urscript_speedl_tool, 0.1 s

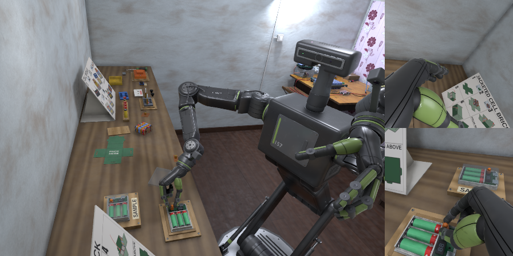R -15 703 640, 15 79 -60, -97 -1 -26, 1, tips 15 35 124, 16 58 126, 6 44 69, -9 41 61, -21 40 55. L 249 281 335, -87 48 -14, -21 -10 97, 96, tips 15 12 123, 21 -106 124, 4 -106 125, -13 -107 122, -28 -104 102. Base. Camera 755, 4 51 86, 100 -8 0

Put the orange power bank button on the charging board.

speedl(in_tool([-0.017, 0.001, 0.017, -0.02, 0.01, -0.02]), a=5) # right
rq_move(255) # right
set_thumb([0.000, 0.000, 0.000]) # right
set_index([0.000, 0.000, 0.000]) # right
set_middle([0.000, 0.000, 0.000]) # right
set_ring([0.000, 0.000, 0.000]) # right
set_little([0.000, 0.000, 0.000]) # right
speedl(in_tool([0.000, 0.000, 0.000, 0.00, 0.00, 0.00]), a=5) # left
rq_move(0) # left
set_thumb([0.000, 0.000, 0.000]) # left
set_index([0.000, 0.000, 0.000]) # left
set_middle([0.000, 0.000, 0.000]) # left
set_ring([0.000, 0.000, 0.000]) # left
set_little([0.000, 0.000, 0.000]) # left
set_base([0.000, 0.000, 0.00])
